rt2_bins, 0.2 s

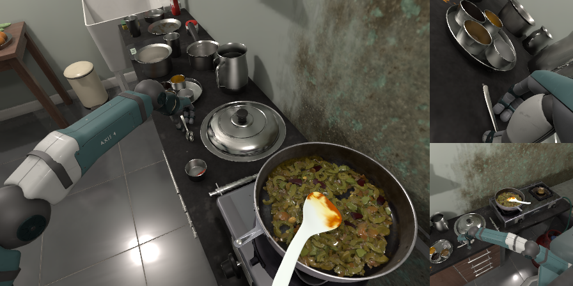R 108 782 16, 5 0 -100, 1 100 0, 27, tips 15 26 124, 21 69 125, 4 67 125. Camera 482 286 589, -32 58 -74, 92 38 -10

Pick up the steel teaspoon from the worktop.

0 124 124 128 128 128 129 204 128 130 128 128 126 128 128 126 128
